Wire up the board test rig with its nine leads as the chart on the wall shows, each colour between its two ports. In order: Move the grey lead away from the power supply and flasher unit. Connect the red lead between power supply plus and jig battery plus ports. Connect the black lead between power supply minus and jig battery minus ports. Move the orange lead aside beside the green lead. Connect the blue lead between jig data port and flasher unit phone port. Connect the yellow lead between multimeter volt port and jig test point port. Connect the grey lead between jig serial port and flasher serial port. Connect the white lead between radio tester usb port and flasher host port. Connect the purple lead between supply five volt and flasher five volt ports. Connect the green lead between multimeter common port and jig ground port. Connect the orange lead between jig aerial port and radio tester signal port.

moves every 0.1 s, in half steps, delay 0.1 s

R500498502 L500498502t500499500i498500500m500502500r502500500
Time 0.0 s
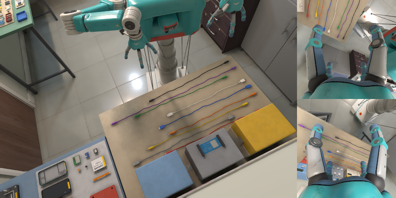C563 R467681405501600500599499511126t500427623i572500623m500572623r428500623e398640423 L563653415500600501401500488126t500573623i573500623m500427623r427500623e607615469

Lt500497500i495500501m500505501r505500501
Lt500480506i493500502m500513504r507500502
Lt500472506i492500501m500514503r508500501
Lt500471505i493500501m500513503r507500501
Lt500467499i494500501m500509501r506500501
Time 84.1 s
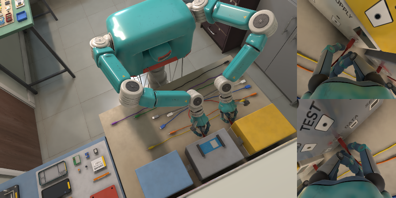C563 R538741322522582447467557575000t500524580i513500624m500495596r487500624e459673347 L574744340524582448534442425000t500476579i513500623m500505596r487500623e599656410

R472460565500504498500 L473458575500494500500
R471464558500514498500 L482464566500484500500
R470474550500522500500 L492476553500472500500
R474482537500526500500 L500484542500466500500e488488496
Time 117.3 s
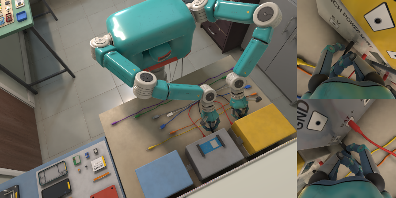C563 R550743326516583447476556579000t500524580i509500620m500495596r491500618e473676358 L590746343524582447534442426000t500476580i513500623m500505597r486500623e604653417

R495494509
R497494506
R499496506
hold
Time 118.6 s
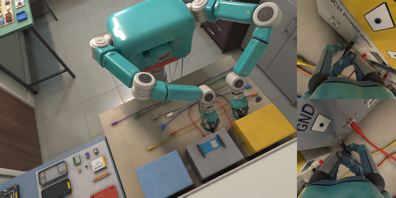C563 R550743325519583448471555578000t500524579i509500620m500495596r491500618e471676356 L590746343524582447534442426000t500476580i513500623m500505597r486500623e604653417

hold
hold
hold
hold
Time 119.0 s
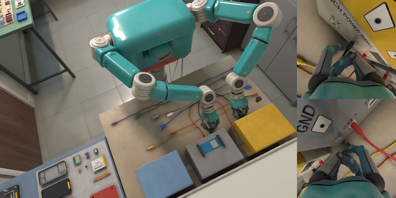C563 R550743325519583448471556578000t500524580i504500618m500495597r495500616e471676357 L590746343524582447534442426000t500476580i513500623m500505596r486500623e604653417

hold
hold
hold
hold
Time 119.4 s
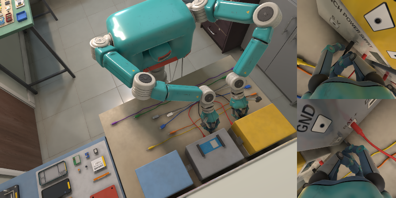C563 R550743325519583448471556578000t500524580i504500618m500495596r495500616e471676357 L590746343524582447534442426000t500476580i513500623m500505597r486500623e604653417

hold
hold
R479496531498486498500
R459498558496474497500e451460460
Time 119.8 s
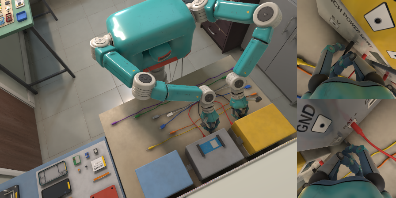C563 R550743325519583448471556578000t500524580i504500618m500495597r495500616e471676357 L590746343524582447534442426000t500476580i513500623m500505597r486500623e604653417

R463496545496482497500e467468475 Le496496497
R487496520
R499498504
hold
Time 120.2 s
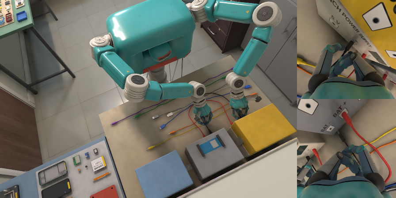C563 R544743333526582448463558573000t500524580i504500618m500495596r495500616e465670351 L589745343524581447533442426000t500476579i513500623m500505596r486500623e604653417

hold
hold
hold
Ri509500505r495500505
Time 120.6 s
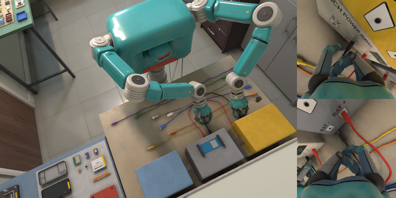C563 R544743333526582449463558573000t500524579i504500618m500495596r495500616e465670351 L590746343524582447534442426000t500476580i513500623m500505597r486500623e604653417

hold
Rr494500505
Ri505500502r494500504
hold
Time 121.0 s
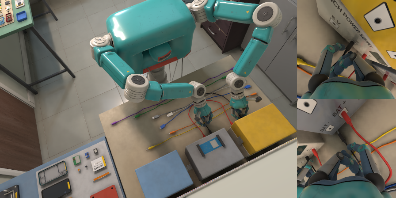C563 R544743333526582449463558573000t500524580i512500622m500495597r490500621e465670351 L590746343524582447534442426000t500476579i513500623m500505596r486500623e604653417

Rr497500502
hold
hold
hold
R505498491
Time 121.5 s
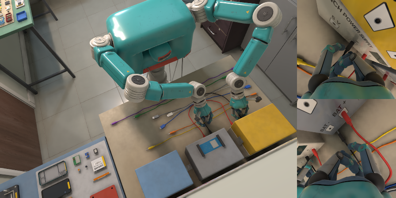C563 R544743333526582449463558573000t500524579i513500623m500495596r487500623e465670351 L590746343524582447534442426000t500476580i513500623m500505597r486500623e604653417

R511500479500502500500
R515504470
R517506466500504500500
R512510475
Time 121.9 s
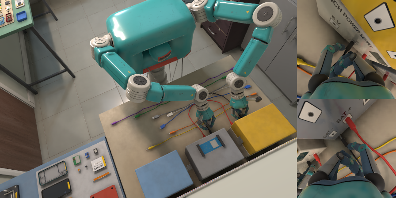C563 R546744329526582449464557573000t500524580i513500623m500495597r487500623e466673352 L590746343524582447534442426000t500476580i513500623m500505597r486500623e604653417

R506516487
R503516494
R502512500
R500510502
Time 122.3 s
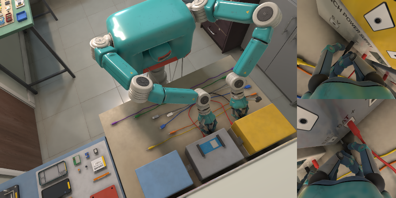C563 R548747325525582448465557574000t500524580i513500623m500495596r487500623e468677354 L589746343524582447534442426000t500476580i513500623m500505597r486500623e604653417

R498510502
R498508502
R500508502
Ri501500501
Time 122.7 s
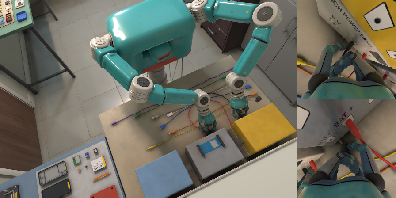C563 R548749325525582448465558574000t500524580i513500623m500495597r487500623e468678354 L589746343524582447534442426000t500476580i513500623m500505597r486500623e604653417

Rr499500501
Ri501500502r499500502
Rr498500503
Ri492500500r507500500
Ri485500491r515500491
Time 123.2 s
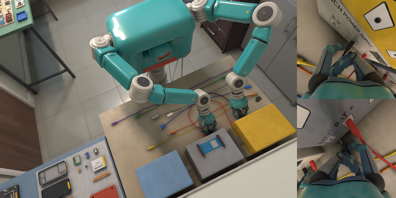C563 R548749325525581448465558573000t500524580i513500623m500495597r487500623e468678354 L589746343524582447534442426000t500476579i513500623m500505596r486500623e604653417

Ri485500491r514500491
Ri489500493r511500493
Ri490501494r510501494
Ri491501495r509501495
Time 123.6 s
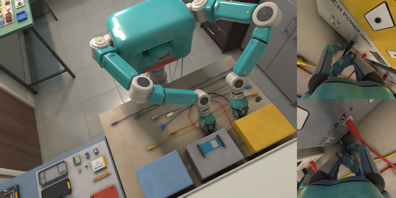C563 R548750325525581448465558574000t500524579i510500622m500495596r491500622e468679354 L589746343524582447534442426000t500476580i513500623m500505597r486500623e604653417

Ri491501496r509501495
Ri492501496r509501495
Ri492501497r508501496
Ri493501497r508501496
Ri493502497r508501496
Ri494502497r508501496
Ri494502498r507501497
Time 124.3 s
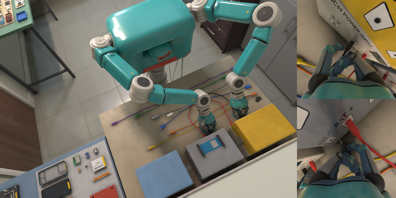C563 R548750325525581448465558573000t500524580i511500622m500495596r491500622e468679354 L589746343524582447534442426000t500476580i513500623m500505597r486500623e604653417

Ri490500497r510500496
Ri485500491r515500491
hold
Rr515500490
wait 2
Rr514500491
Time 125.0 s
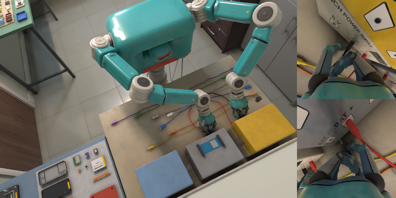C563 R548750325525581448465558573000t500524580i510500621m500495597r491500621e468679354 L589746343524582447534442426000t500476579i513500623m500505596r486500623e604653417

hold
hold
Ri486500492
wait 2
R499496504
R497486504
